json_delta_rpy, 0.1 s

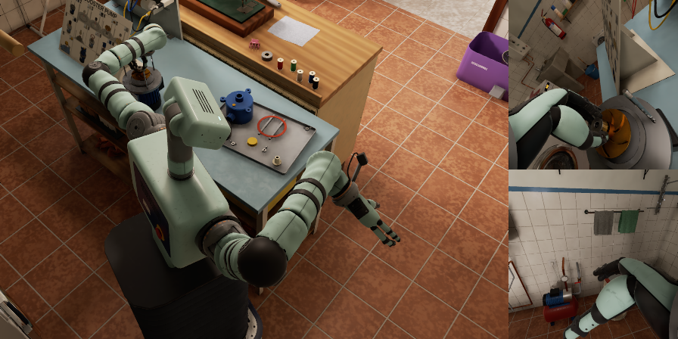R 369 -391 480, 68 -20 -71, -26 -96 2, 81, tips 13 -10 103, 18 89 104, 3 90 105. L 171 750 193, 0 0 -100, 70 -72 0, 19, tips 13 -23 105, 20 -54 106, 5 -55 106. Base. Camera -208 -745 1438, 32 53 -79, 86 -51 1

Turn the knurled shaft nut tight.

{"left": {"rotation": {"roll": -0.2, "pitch": 0.1, "yaw": -5.8}, "grip": 0.03, "thumb": {"thumb_x": 0.7, "thumb_y": -5.0, "thumb_z": -1.1}, "index": {"index_x": -0.3, "index_y": 1.9, "index_z": -1.4}, "middle": {"middle_x": 0.0, "middle_y": 1.9, "middle_z": -1.5}}}
